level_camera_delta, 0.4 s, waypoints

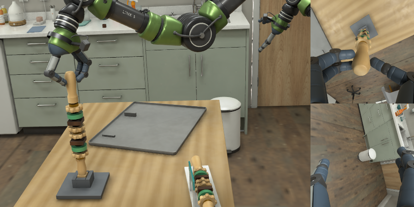R 457 434 1960, -45 54 71, 19 -72 67, 126, tips 0 -75 146, 12 74 147, -12 74 147. L -248 351 1120, 1 100 4, -64 4 -76, 25, tips 0 22 129, 12 -21 131, -12 -21 130. Base. Camera 675, -2 35 94, 100 6 0

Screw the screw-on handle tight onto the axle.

R500500500500500500500t500500500i500500500m500500500 L501500501500390500503t500500500i500499500m500500500 B500500500
